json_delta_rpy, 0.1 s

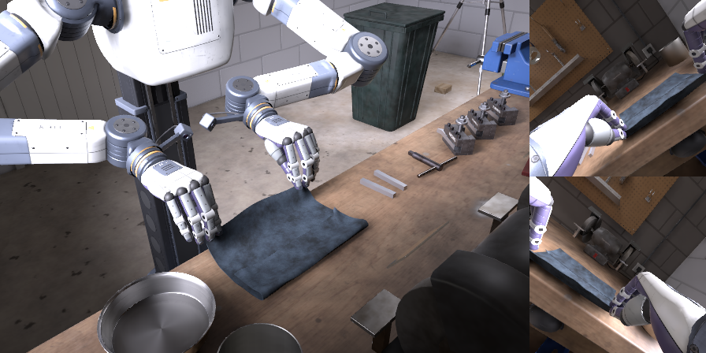R 485 -226 918, 56 4 -82, 82 6 57, 0, tips 15 40 125, 21 50 126, 4 49 126, -13 47 122, -28 49 109. L 485 -27 919, 57 -5 -82, -82 7 -57, 0, tips 15 -40 126, 23 -51 126, 5 -48 126, -13 -47 121, -27 -49 110. Base. Camera 989 -529 1371, -65 54 -52, 66 75 -5

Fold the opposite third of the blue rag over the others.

{"right": {"position": {"x": 7.5, "y": -0.5, "z": 7.5}, "rotation": {"roll": -0.3, "pitch": 3.4, "yaw": 0.0}}, "left": {"position": {"x": 7.7, "y": -0.1, "z": 6.7}, "rotation": {"roll": 0.4, "pitch": 3.6, "yaw": 0.0}}}
